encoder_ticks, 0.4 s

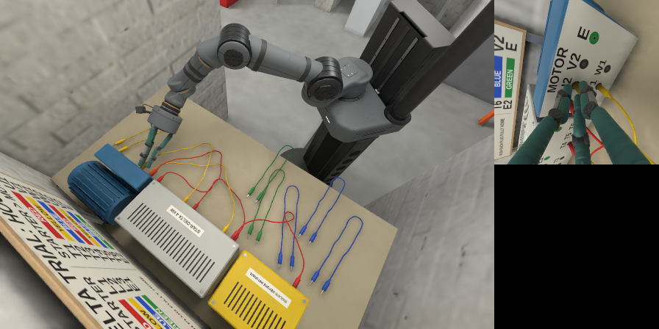R joints -20 37 64 75 -76 -57 -85, 828 91 128, 63 59 -50, 41 -81 -43, 16. Torso joints 816. Base. Camera 586 518 831, -13 -43 -90, -97 25 3
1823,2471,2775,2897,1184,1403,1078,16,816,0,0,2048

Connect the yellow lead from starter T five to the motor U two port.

1823,2473,2776,2898,1187,1392,1074,30,816,0,0,2048
